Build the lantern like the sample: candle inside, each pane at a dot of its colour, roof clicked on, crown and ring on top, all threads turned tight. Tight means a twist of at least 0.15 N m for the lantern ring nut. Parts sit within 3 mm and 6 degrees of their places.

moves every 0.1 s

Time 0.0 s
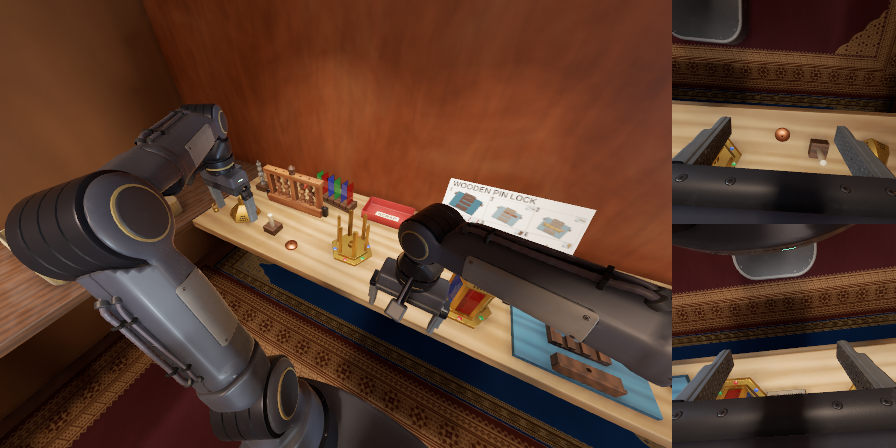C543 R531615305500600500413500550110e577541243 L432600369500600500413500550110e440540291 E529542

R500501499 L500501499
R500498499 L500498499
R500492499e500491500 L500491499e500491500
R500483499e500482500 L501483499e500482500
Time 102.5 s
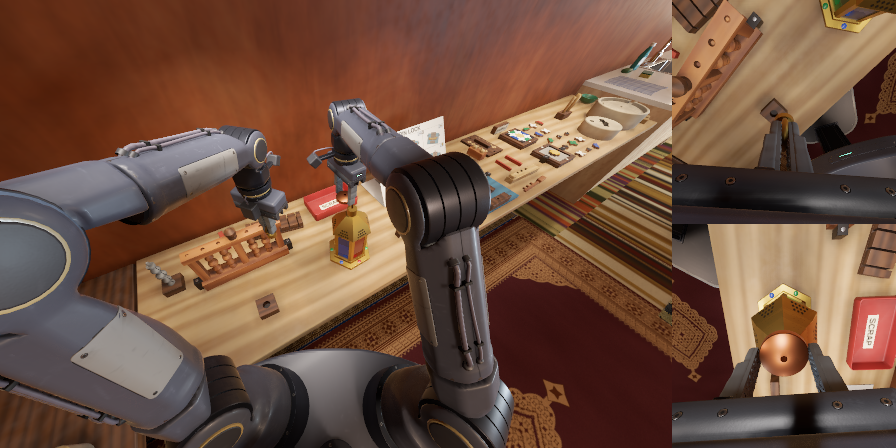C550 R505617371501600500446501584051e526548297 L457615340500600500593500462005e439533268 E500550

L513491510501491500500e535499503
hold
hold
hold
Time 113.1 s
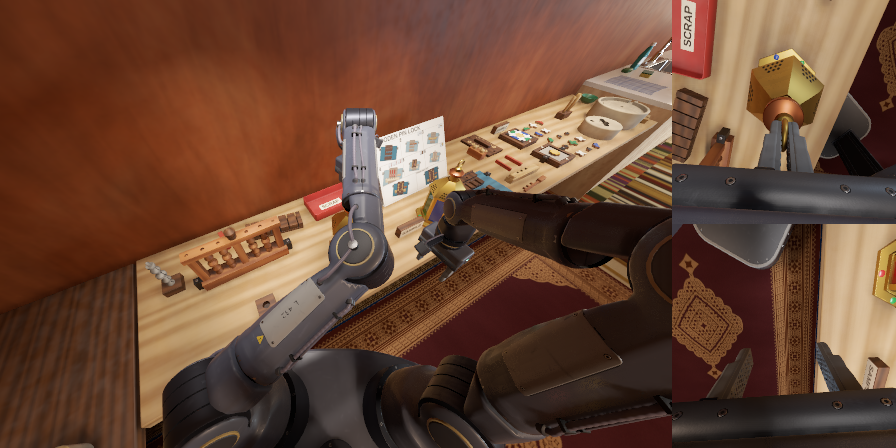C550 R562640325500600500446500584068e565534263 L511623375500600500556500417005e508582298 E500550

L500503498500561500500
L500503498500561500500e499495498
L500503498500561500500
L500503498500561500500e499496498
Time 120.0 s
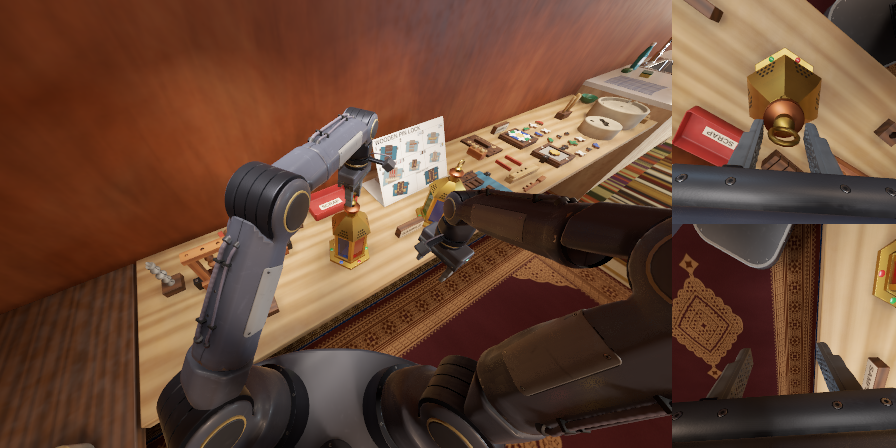C550 R562640325500600500446500584068e565534263 L511623374500600500459500409042e475557306 E500550

L500500499500438500500
L500501499500439500500
L500501499501439500500
L499501499501439500500
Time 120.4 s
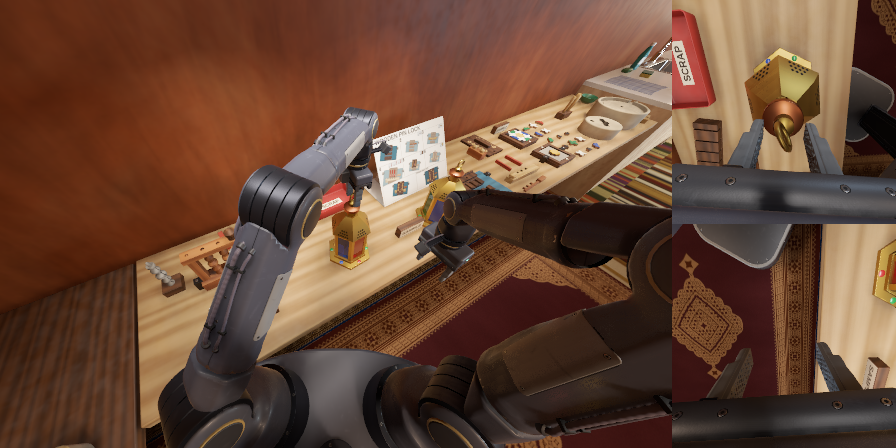C550 R562640325500600500446500584068e565534263 L511623375500600500545500411042e479558304 E500550

L499500499500443500467
L499500499500463500500
hold
hold
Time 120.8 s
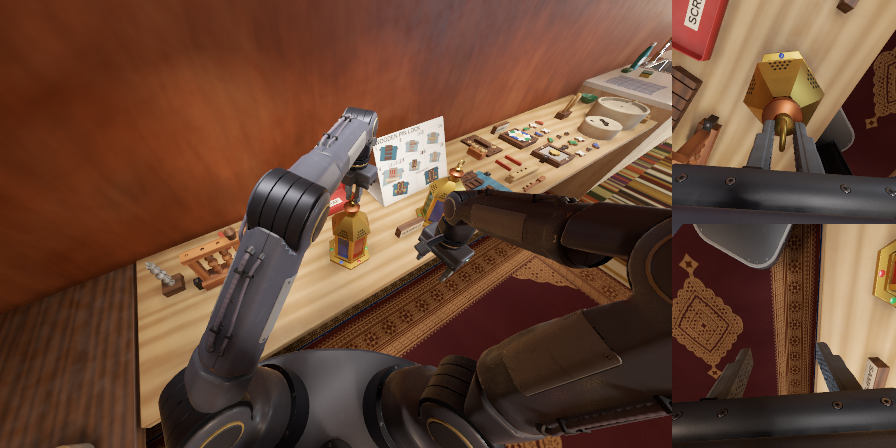C550 R562640325500600500446500584068e565534263 L511623374500600500579500439012e482558302 E500550

hold
hold
hold
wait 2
L500501499500523500500
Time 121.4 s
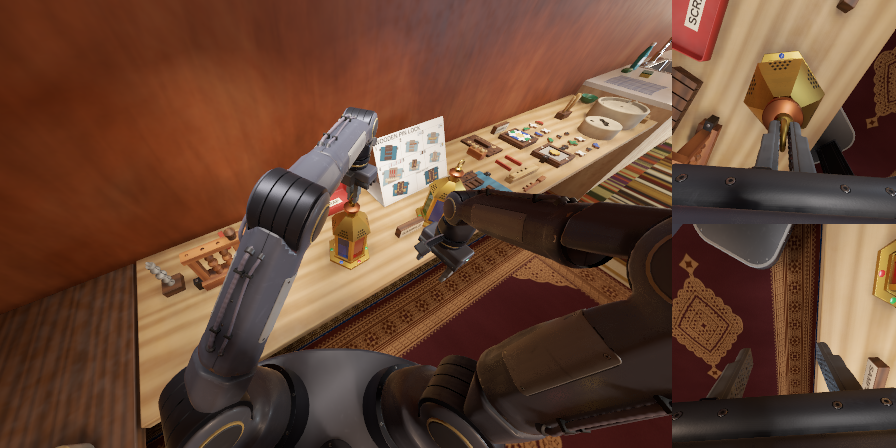C550 R562640325500600500446500584068e565534263 L511623375500600500577500436009e482558302 E500550

L500501499500546500500
L500501499500557499500
L500501499500558500497
L500500499500556500500
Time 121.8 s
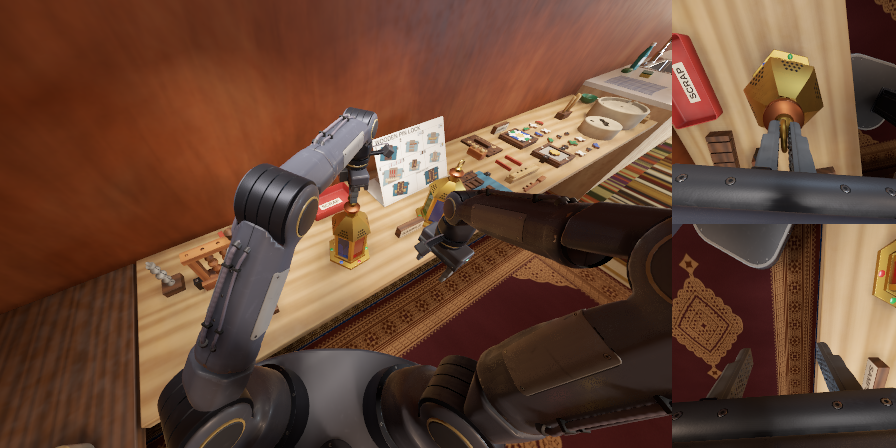C550 R562640325500600500446500584068e565534263 L511623375500600500506500400009e478558304 E500550

L500500499500557500500
L500500499500557500509
L499501499500559500500
L499501499500557500500
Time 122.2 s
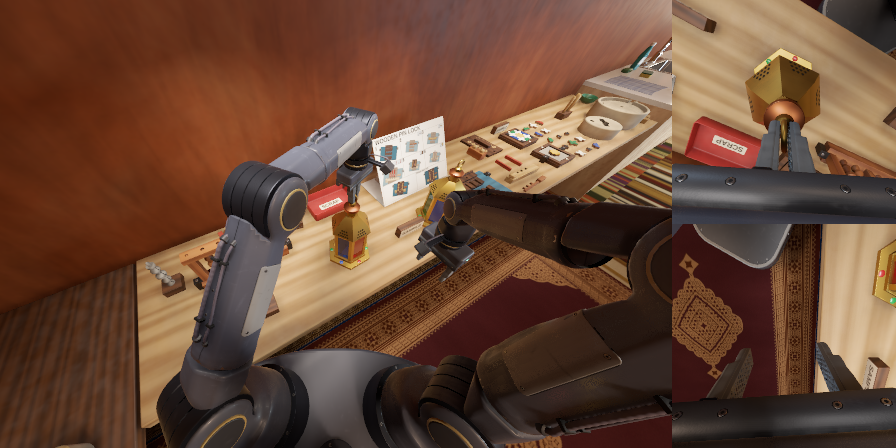C550 R562640325500600500446500584068e565534263 L511623375500600500430500429008e474557306 E500550

L499501499500557500500
L500500499500557500500
L500500500500558500500
L500500500500558500500
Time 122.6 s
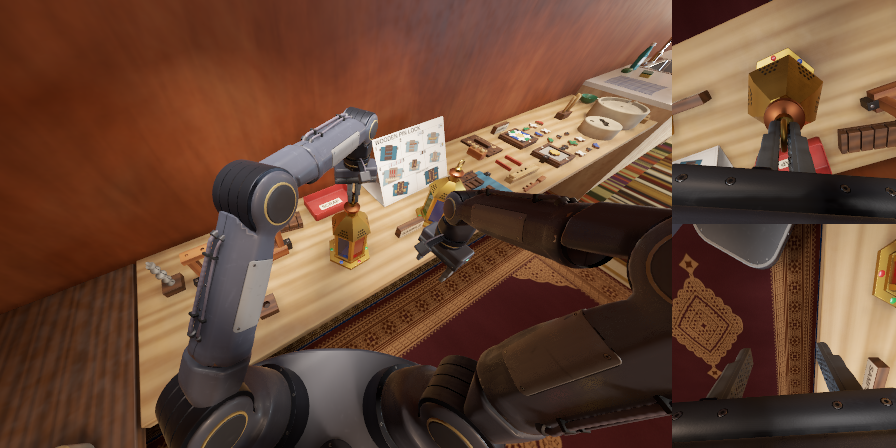C550 R562640325500600500446500584068e565534263 L511623375500600500400500504008e470558309 E500550

L500501499500558500500
L500501499500558500500
L500501499500558500500
L500501499500557500500
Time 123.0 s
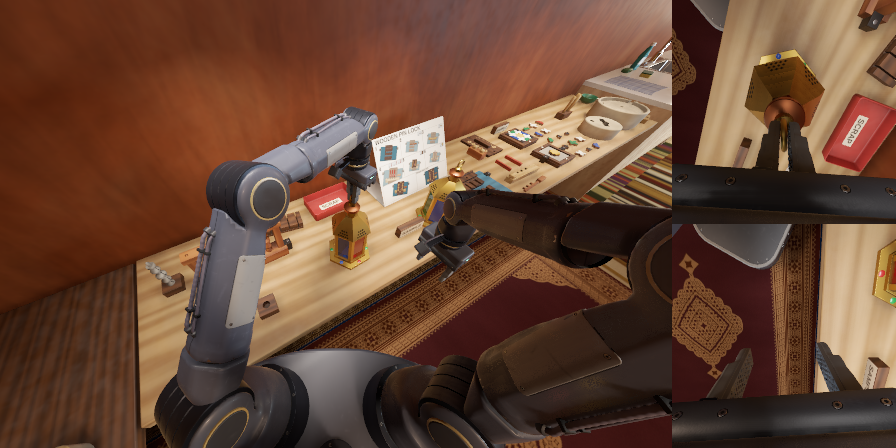C550 R562640325500600500446500584068e565534263 L511623375500600500436500577008e466559311 E500550

L500501499500557500500
L500501499500558500500
L500501499500557500500
L500501499500558500500
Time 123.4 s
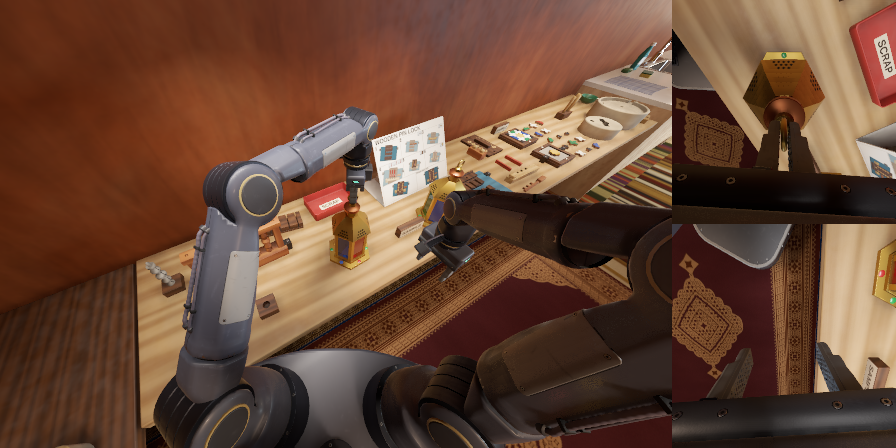C550 R562640325500600500446500584068e565534263 L511624375500600500515500599008e463561313 E500550

L500501499500556500500
L500501499500557500500
L500500499500558500500
L500500499500558500500
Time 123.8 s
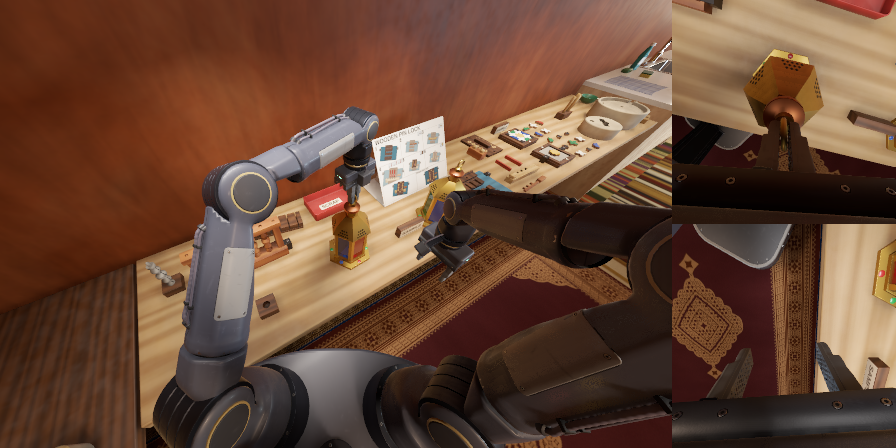C550 R562640325500600500446500584068e565534263 L511624374500600500583500556008e460563316 E500550

L500501500500558500500
L500501500501558499500
L500501499500558499500
L500500499500557500500
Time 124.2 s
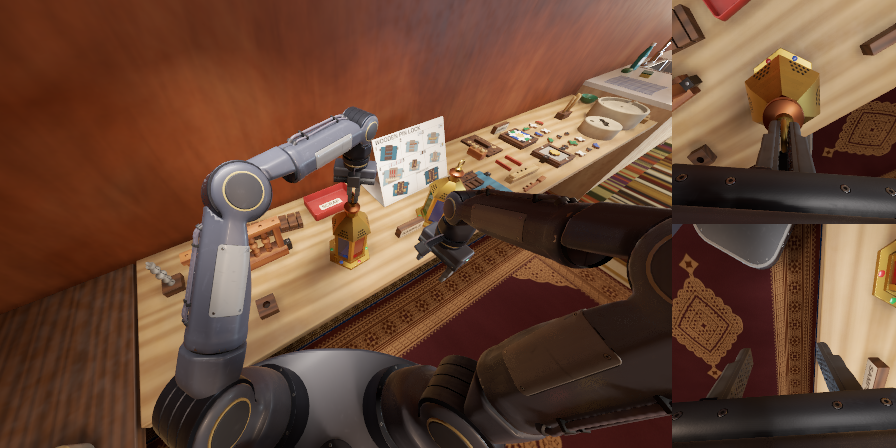C550 R562640325500600500446500584068e565534263 L511624375500600500597500475008e457565318 E500550

L500500499500553500534
L500500499500533500500
L500501498500513500500
hold
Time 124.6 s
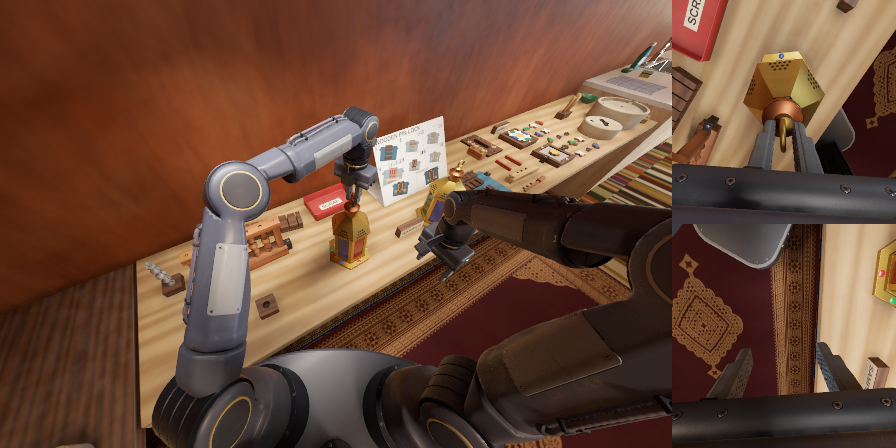C550 R562640325500600500446500584068e565534263 L511624375500600500579500439018e456566319 E500550

hold
hold
hold
hold
L500500499500475500500
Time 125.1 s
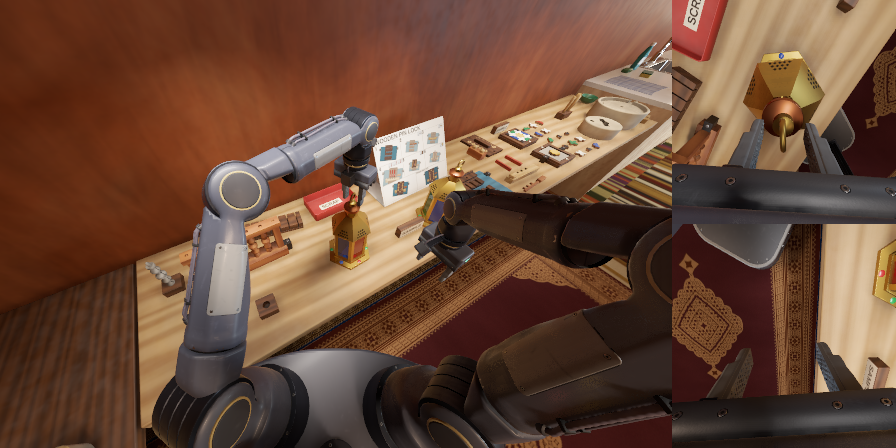C550 R562640325500600500446500584068e565534263 L511624374500600500581500441042e456566319 E500550

L500500499500450500500
L500500499500440500500e504496497
L500500499500438500500
L499500500500439500500
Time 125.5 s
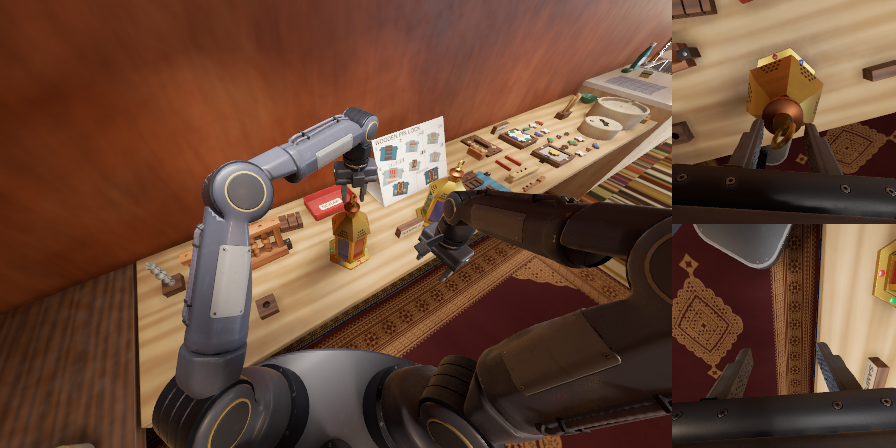C550 R562640325500600500446500584068e565534263 L511624375500600500597500524042e458564317 E500550

L500500499501439500500
L500500499501438500500
L500501498500439500500
L500501499500438500500
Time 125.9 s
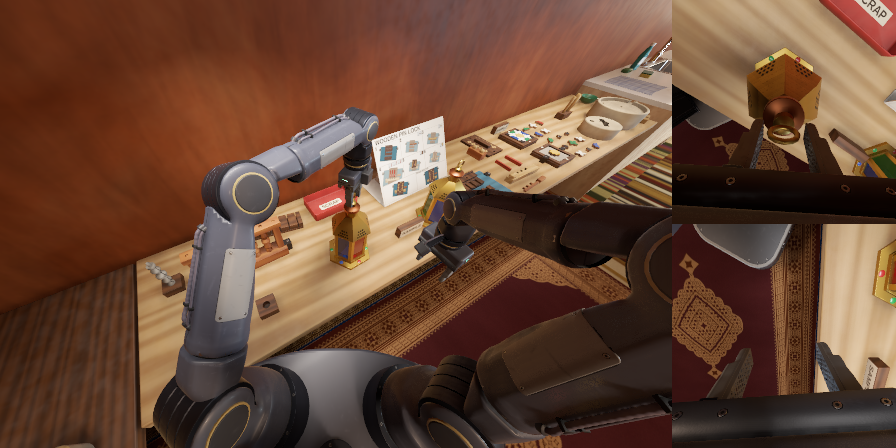C550 R562640325500600500446500584068e565534263 L511624375500600500541500591042e461562315 E500550

L499500499500439500500
L499500499500439500500
L499501499500440500500
L500501499500440500500
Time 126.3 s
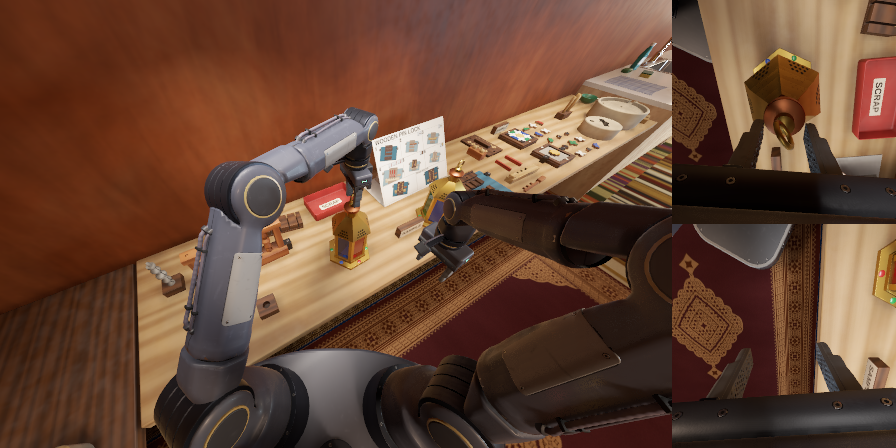C550 R562640325500600500446500584068e565534263 L511624375500600500465500594042e464560312 E500550

L500500499500438500500
L500500499500438500500
L500501499500439500500
L500501499500439500500
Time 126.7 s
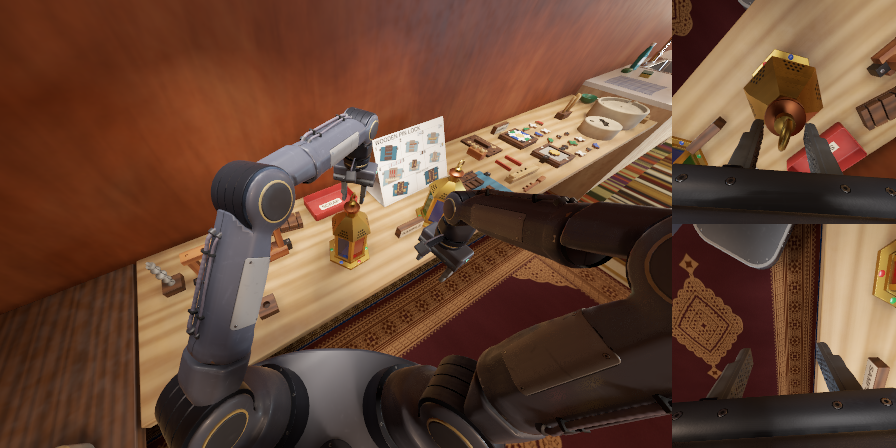C550 R562640325500600500446500584068e565534263 L511624375500600500402500520042e468559310 E500550

L500500499501439500500
L500500499501439500500
L499500498500439499500
L499501499500439499500
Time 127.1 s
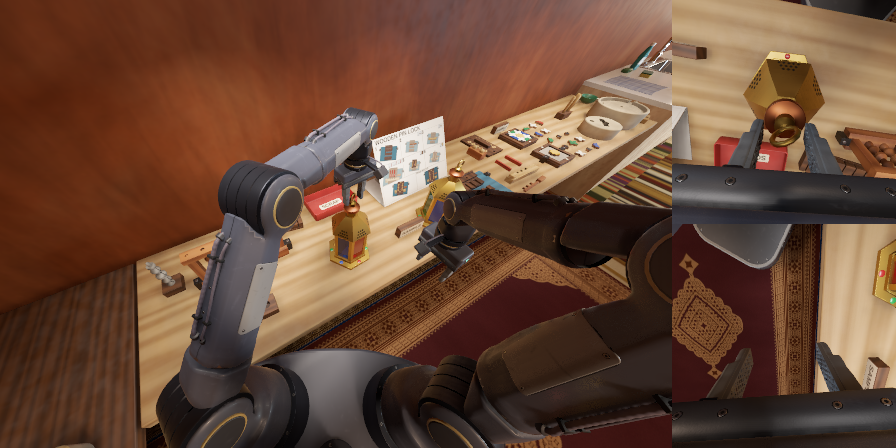C550 R562640325500600500446500584068e565534263 L511624375500600500424500436042e472558307 E500550

L499500499500439500500
L500501499500439500500
L500500499500438500500
L499500499500439500500
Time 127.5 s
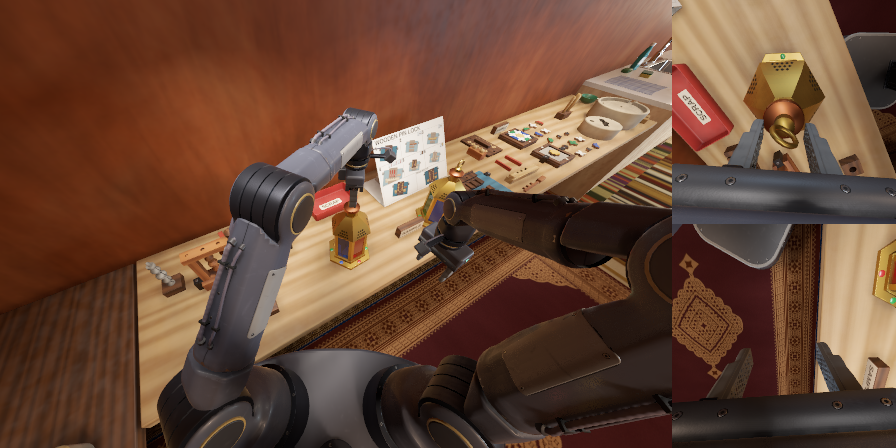C550 R562640325500600500446500584068e565534263 L511624375500600500503500400042e476558305 E500550

L499500499500438500500
L499501499500439500500
L500501499500444500467
L500501499500464500500
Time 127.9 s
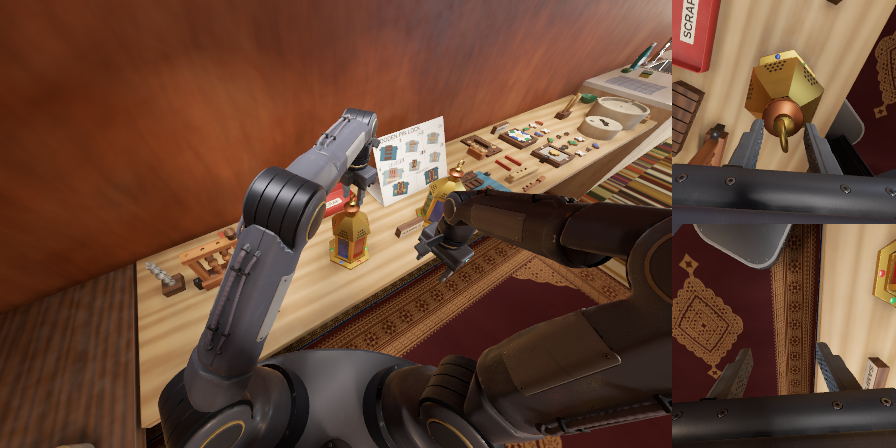C550 R562640325500600500446500584068e565534263 L511624375500600500576500435042e481558303 E500550

hold
hold
hold
hold
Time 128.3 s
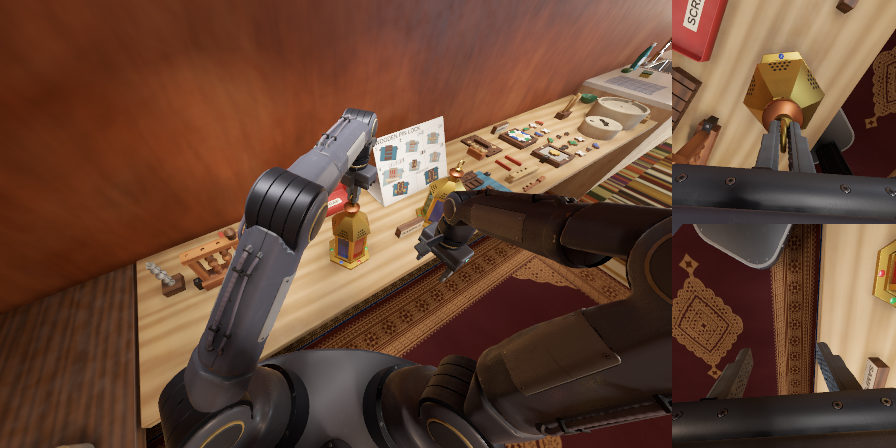C550 R562640325500600500446500584068e565534263 L511624375500600500579500439009e481558303 E500550

L500500499500500500500
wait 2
L500501498501523500500
L500501498501546500500
L500500498500557500500
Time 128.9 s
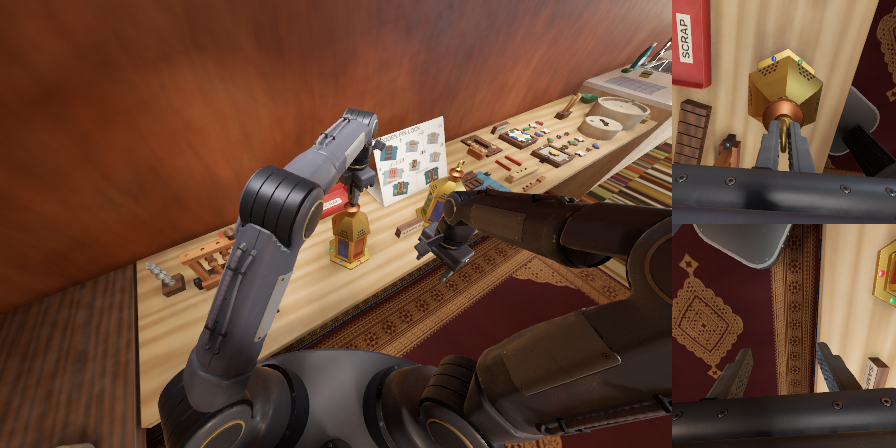C550 R562640325500600500446500584068e565534263 L511624375500600501547501412009e480558303 E500550

L500500499499558500500
L500500499500557500500
L500501499500558500497
L499501499500558500500
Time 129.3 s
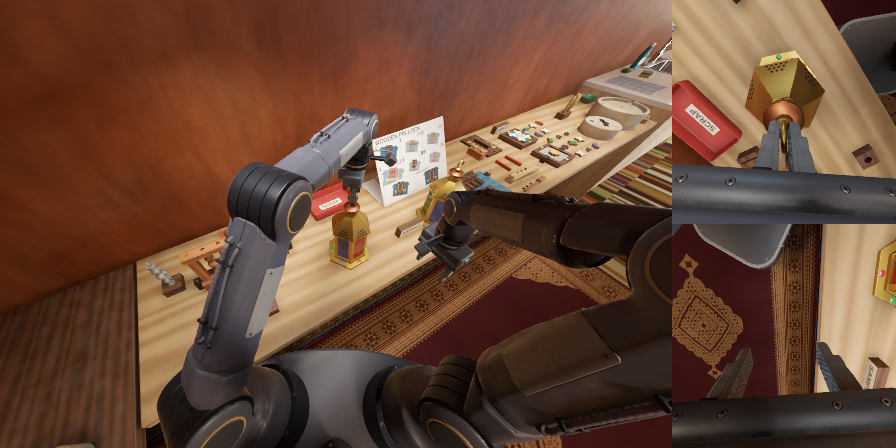C550 R562640325500600500446500584068e565534263 L512624375500600500475500403009e475558306 E500550

L499501499500557500500
L499500499500557500509
L500500500500558500500
L500500500500558500500
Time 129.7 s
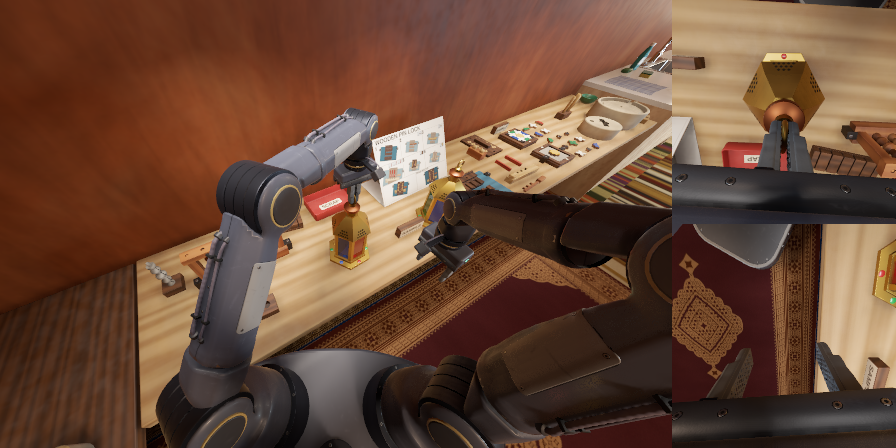C550 R562640325500600500446500584068e565534263 L511624374500600500407500463006e471558308 E500550

L500500500500557500500
L500501499500557500500
L500501499500556500500
L501501499500558500500
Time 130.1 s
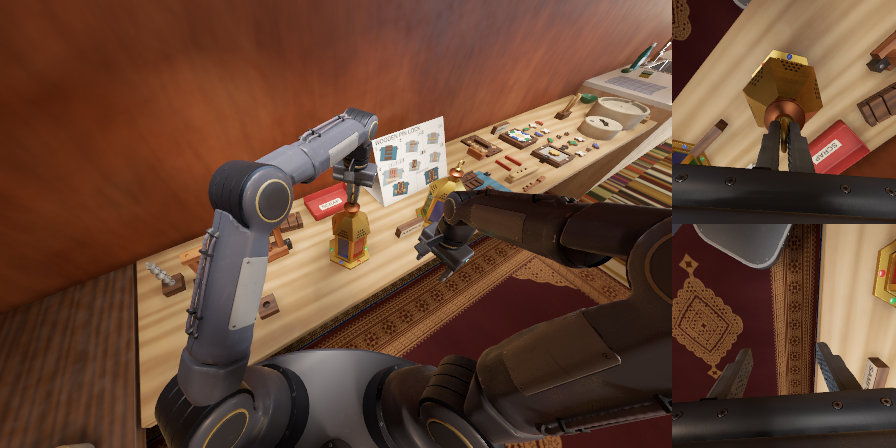C550 R562640325500600500446500584068e565534263 L511624375500600500410499544008e467559310 E500550

L501501499500557500500
L501501499500558500500
L501500498500558500500
L500500498499558500500
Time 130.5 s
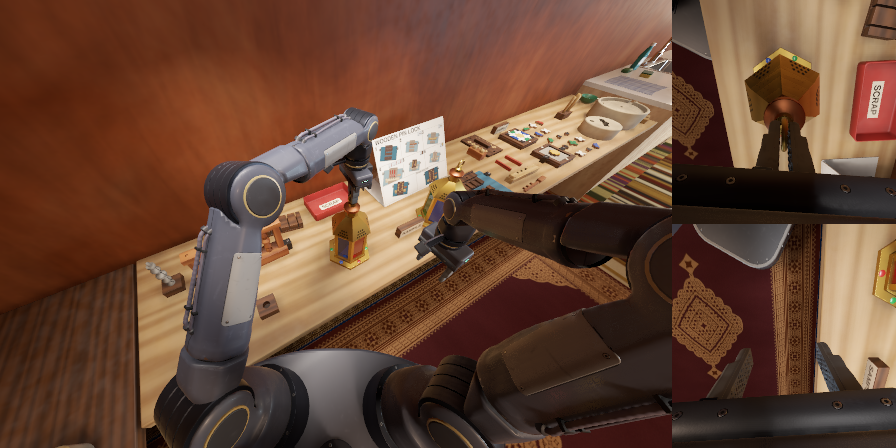C550 R562640325500600500446500584068e565534263 L511624375500600501473499596008e464560312 E500550

L500501498499558500500
L500501498500557500500
L500501498500557500500
L500501499500557500500
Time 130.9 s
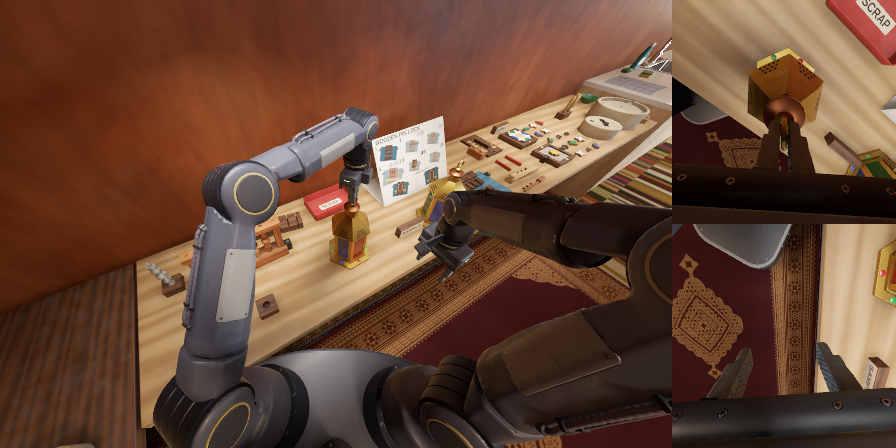C550 R562640325500600500446500584068e565534263 L511624375500600500554500584008e461562315 E500550

L500501499500558500500
L499501499500557500500
L500501499500557500500
L500501500500558500500
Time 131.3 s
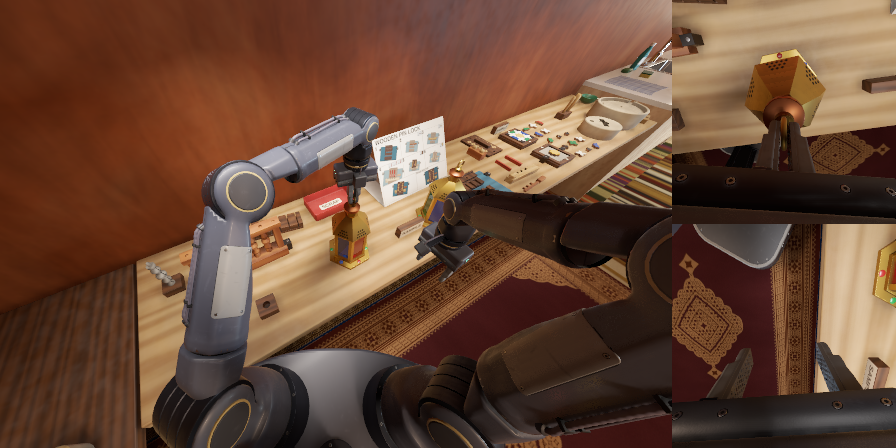C550 R562640325500600500446500584068e565534263 L511624374499600500598501517008e459564317 E500550

L500501500500557499500
L501500499500558499500
L500500499500554500534
L501501499500535500500
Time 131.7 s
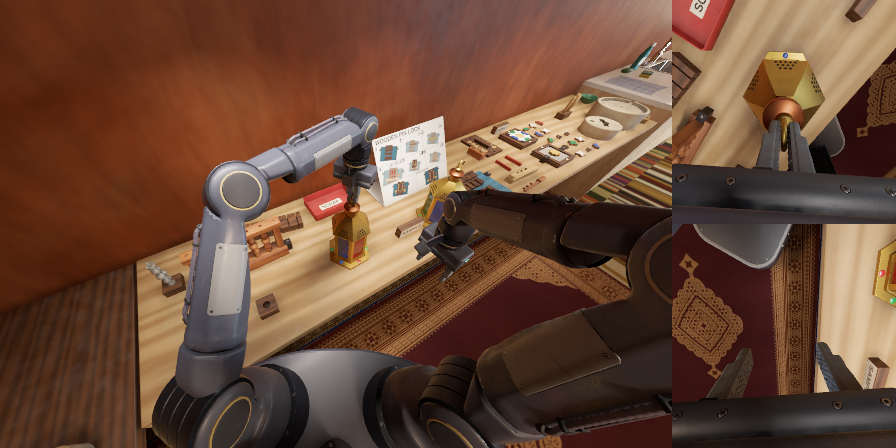C550 R562640325500600500446500584068e565534263 L511624375500600500582500443008e456566319 E500550

L501501499500514500500
hold
hold
hold
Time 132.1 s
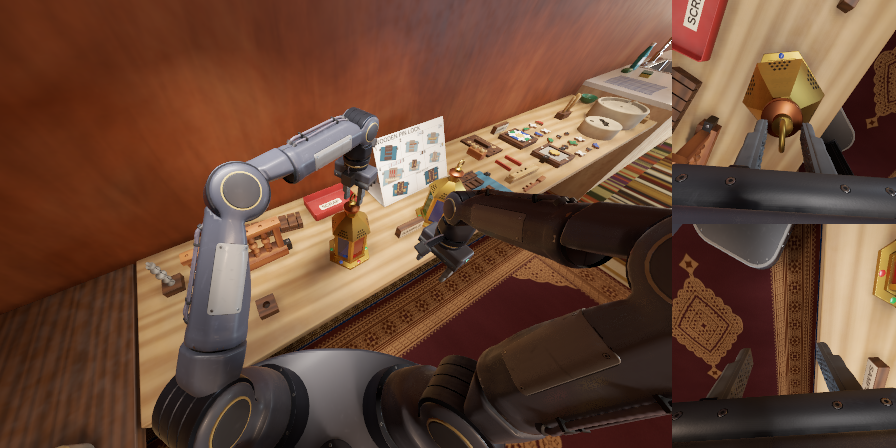C550 R562640325500600500446500584068e565534263 L511624375500600500579500439041e456566319 E500550

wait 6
L499500499
hold
hold
hold
L500500499500475500500
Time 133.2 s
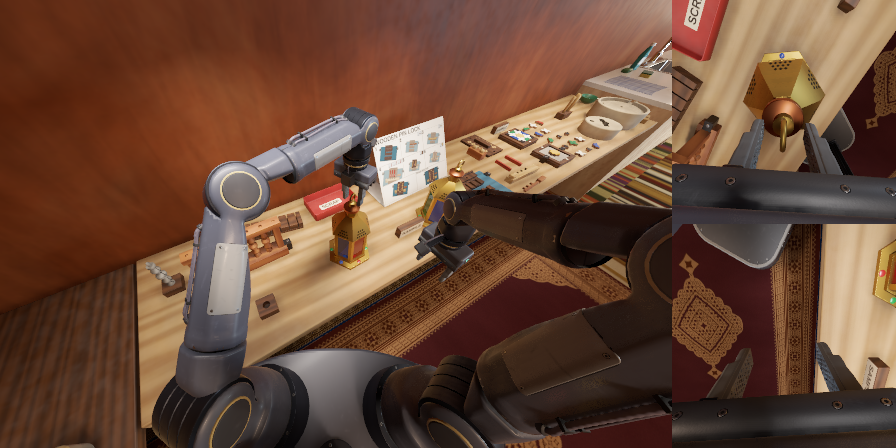C550 R562640325500600500446500584068e565534263 L511624375500600500579500439042e456566319 E500550

L500500498500450500500
L500500498501439500500
L500501499501440500500
L499501499500438500500
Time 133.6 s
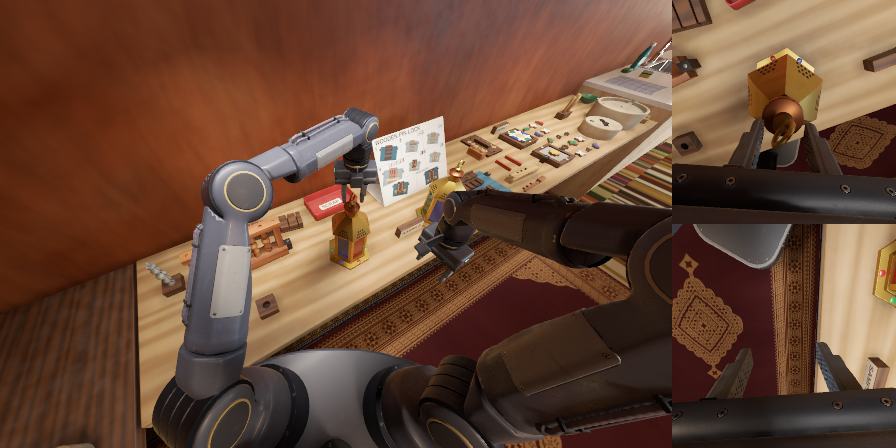C550 R562640325500600500446500584068e565534263 L511624375500600500599500514042e458564317 E500550

L500500499500439499500
L499500499500438500500e504497496
L499500499500439500500
L500501499500439500500
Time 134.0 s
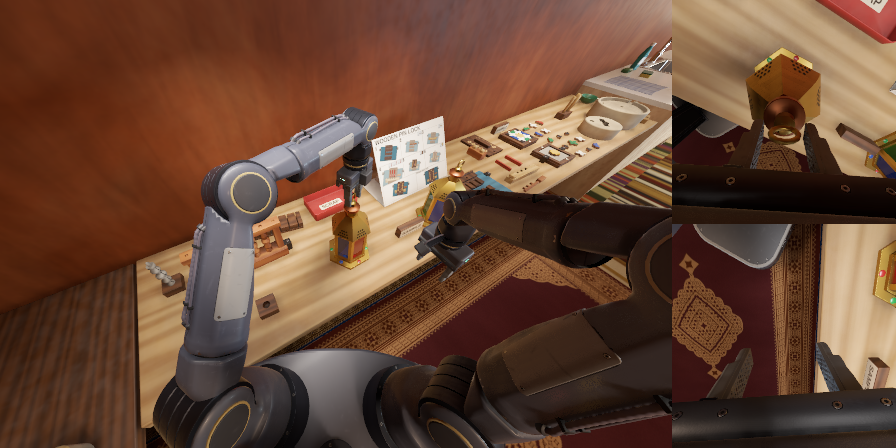C550 R562640325500600500446500584068e565534263 L511624375500600500551500586042e460562315 E500550

L500500499500439500500
L500500499500438500500
L499500499500439500500
L499501499500437500500
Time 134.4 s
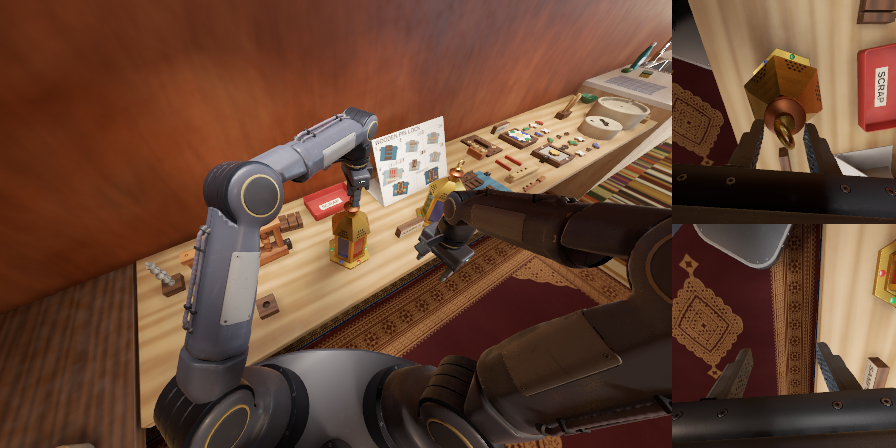C550 R562640325500600500446500584068e565534263 L511624375500600500465500594042e464560312 E500550

L500501499500439500500
L500500499500438500500
L500500499500438500500
L500500499500440500500
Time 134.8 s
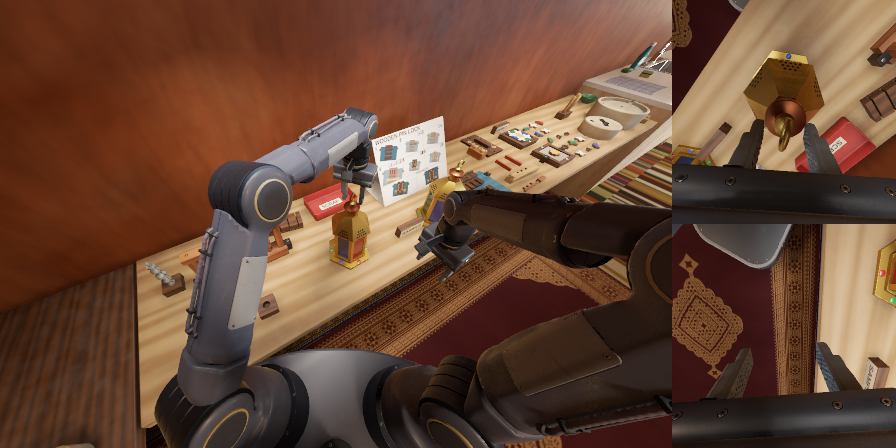C550 R562640325500600500446500584068e565534263 L511624375500600500405500530042e468559310 E500550

L499501499500440500500
L499501499500438500500
L499501499500438500500
L500500499500438500500
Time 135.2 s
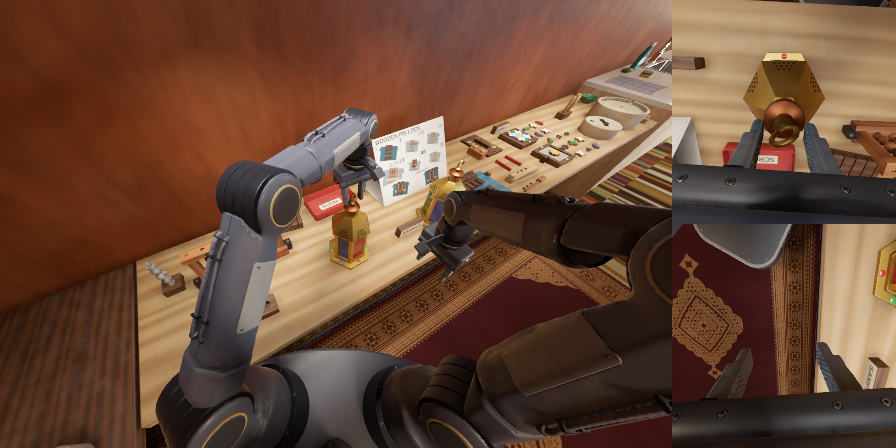C550 R562640325500600500446500584068e565534263 L511624375500600500411500454042e472558308 E500550

L500500499500439500500
L500501498500439500500
L500501498501438500500
L499500499501438500500
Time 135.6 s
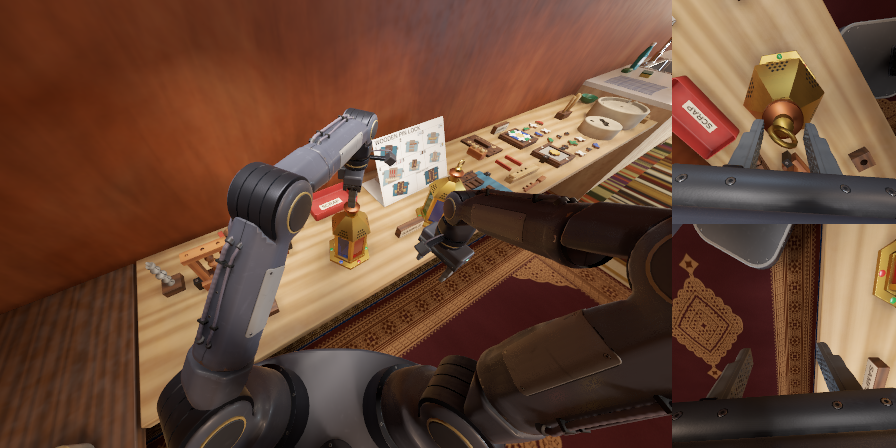C550 R562640325500600500446500584068e565534263 L511624374500600500479500402042e476557305 E500550

L499500499500438500500
L499500500500438500500
L500501499500443500460
L500501499500463500460
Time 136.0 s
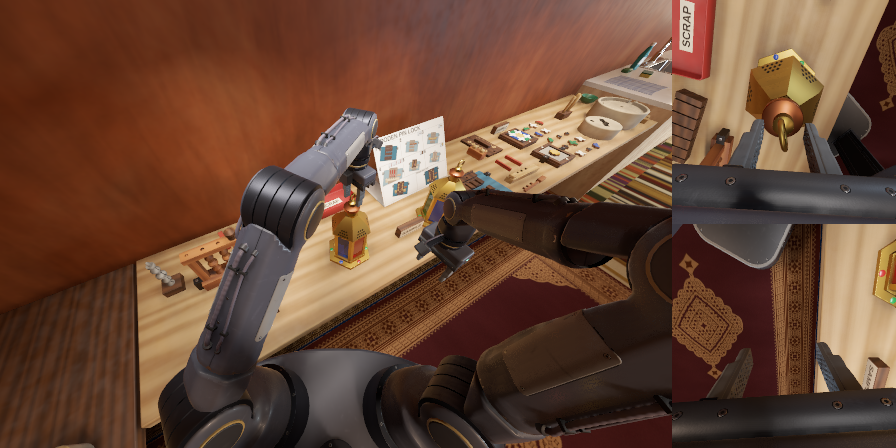C550 R562640325500600500446500584068e565534263 L511624375500600500571500430042e480558303 E500550

L500500499500487500460
L500500499500498500467
hold
hold
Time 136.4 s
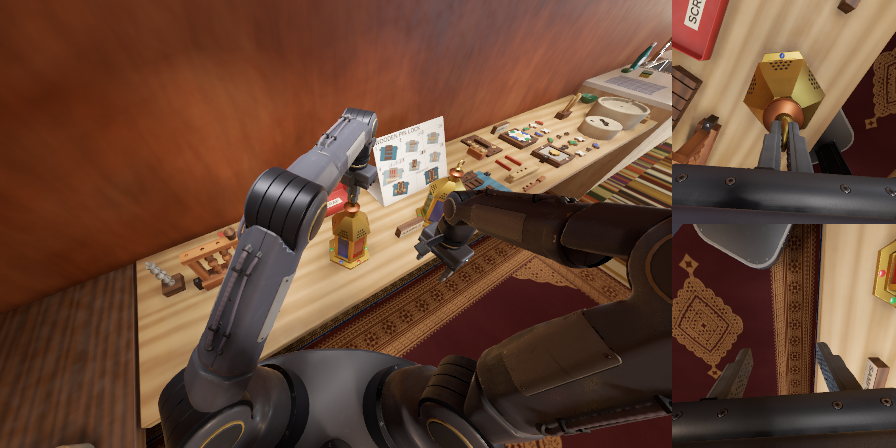C550 R562640325500600500446500584068e565534263 L511624375500600500579500439006e481558303 E500550

hold
L500501498
hold
hold
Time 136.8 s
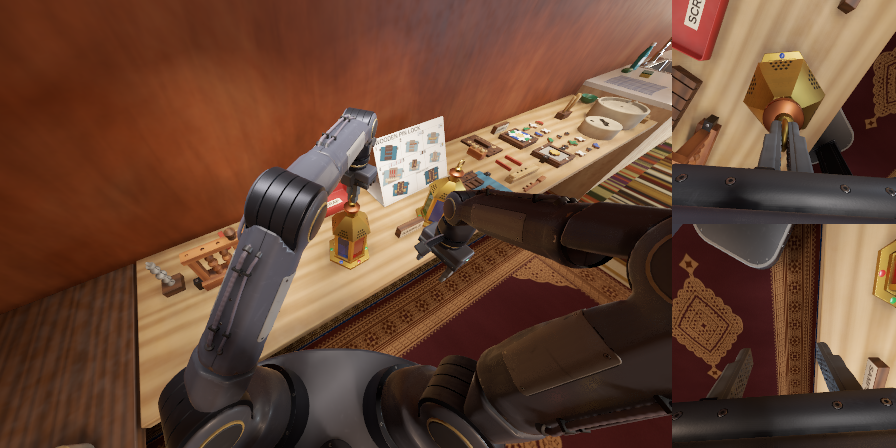C550 R562640325500600500446500584068e565534263 L511624375500600500579500439005e481558303 E500550

L501503498500524500500
L501505498500548500500
L501506498500558500500
L501506498500559500500
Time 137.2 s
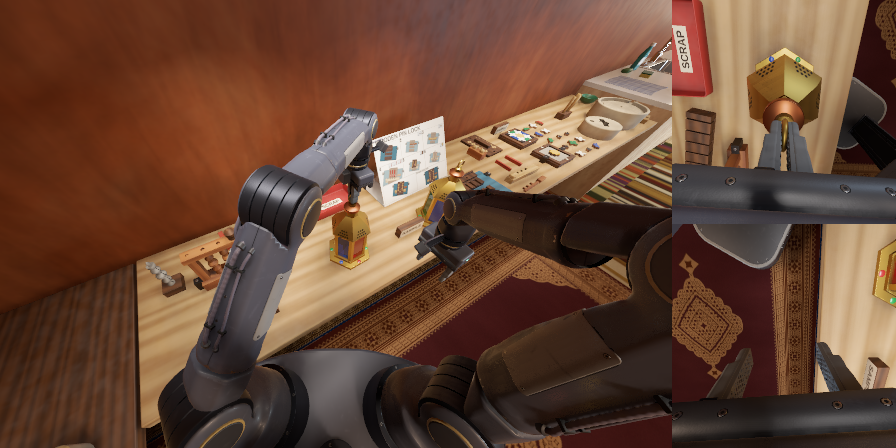C550 R562640325500600500446500584068e565534263 L511624375500600500537500407005e479558304 E500550

L501506498500559500500
L501506498500561500500
L501506498500560500500
L501506498500559500500
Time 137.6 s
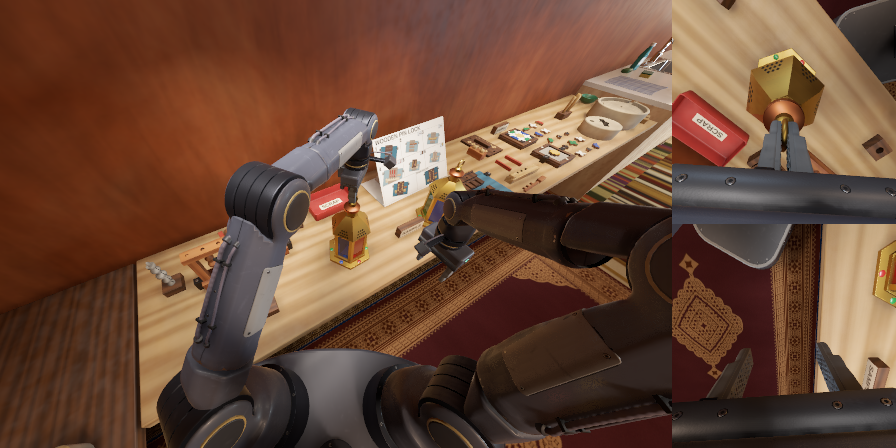C550 R562640325500600500446500584068e565534263 L511624375500600501455500411005e474558306 E500550

L501506498499559500500
L501506498499559500500
L501506498500559500500
L501506498500559500500
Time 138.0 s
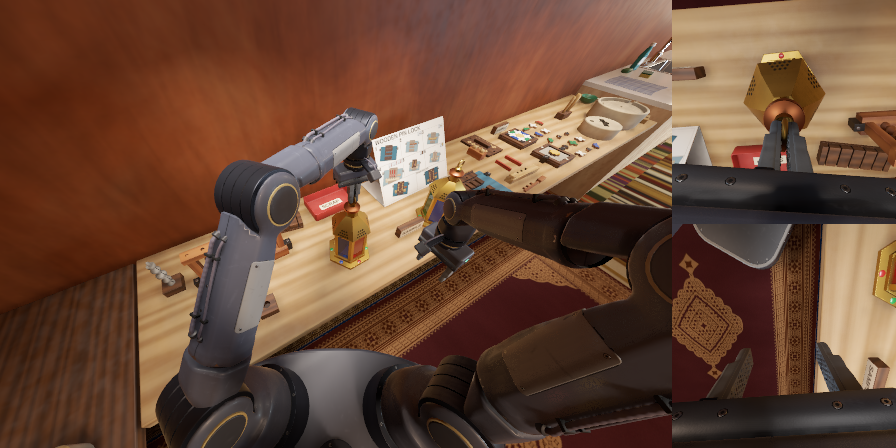C550 R562640325500600500446500584068e565534263 L511624375500600501403500475005e470558308 E500550

L501506498500560500500
L501506498500559500500
L501506498500559500500
L501506498500559500500
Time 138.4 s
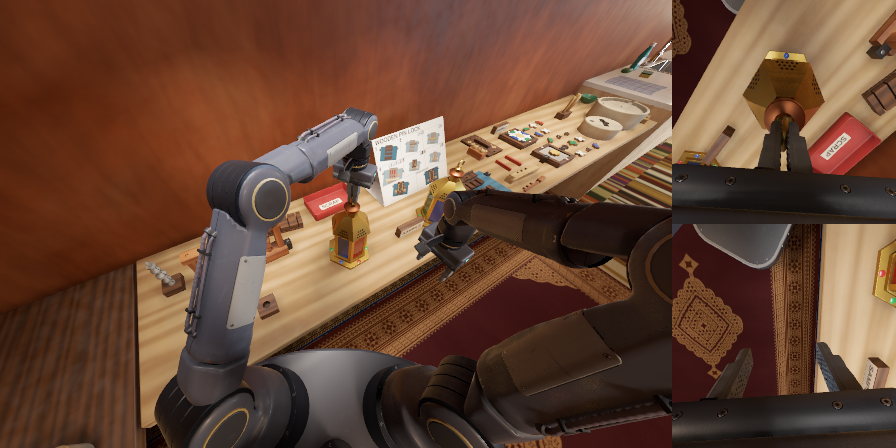C550 R562640325500600500446500584068e565534263 L511624375500600501417500555005e466559311 E500550

L501506498500561500500
L501506498500559500500
L502506498500559500500
L502506498500559501500
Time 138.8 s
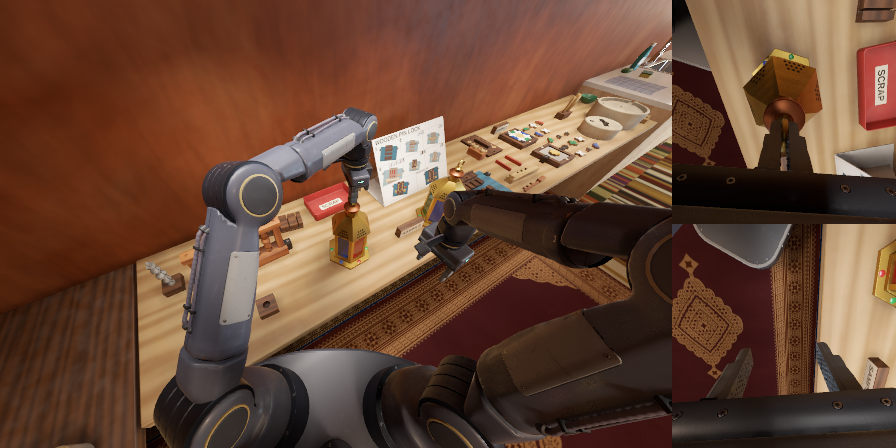C550 R562640325500600500446500584068e565534263 L511624375500600500488500599005e463560313 E500550

L502506498500559501500
L501506498500560500500
L501506498500561500500
L501506498500560501500
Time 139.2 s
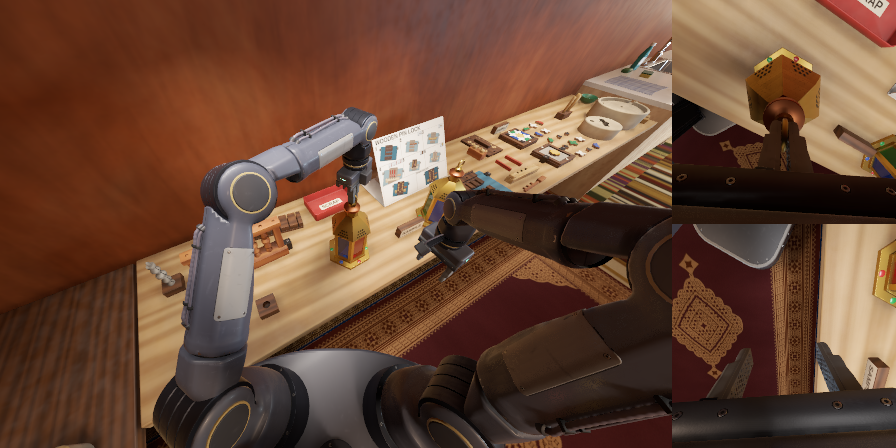C550 R562640325500600500446500584068e565534263 L511624375500600500566500575005e460562316 E500550

L501506498500560500500
L501506498500559500500
L501506497500560500500
L501506497500557500500
